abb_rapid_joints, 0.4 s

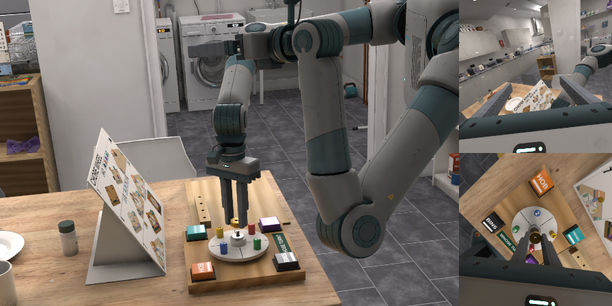R joints 87 -2 -110 81 90 -70 -152, 568 116 106, 0 0 -100, 82 -57 0, 30. L joints 40 27 12 137 -109 87 0, 573 207 539, 70 -70 -14, -71 -70 -11, 128. Torso joints 756. Base. Camera 484 1402 738, 7 -94 -33, -100 -5 -6
T_ROB_R: MoveAbsJ [86.5,-1.7,-110.2,81.0,89.6,-69.5,-152.0], vmax, fine, tool0;
T_ROB_R: g_MoveTo 30.1;
T_ROB_L: MoveAbsJ [39.5,26.9,11.7,136.9,-108.6,87.2,-0.4], vmax, fine, tool0;
T_ROB_L: g_MoveTo 128.0;
Set_torso [756.2];
Set_base [0.0,0.0,0.0];

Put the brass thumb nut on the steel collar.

T_ROB_R: MoveAbsJ [86.0,-2.4,-110.2,80.5,89.2,-69.3,-151.6], vmax, fine, tool0;
T_ROB_R: g_MoveTo 0.4;
T_ROB_L: MoveAbsJ [39.1,26.8,11.8,137.0,-108.6,87.1,-0.6], vmax, fine, tool0;
Set_torso [757.8];
Set_base [-0.1,0.0,0.0];
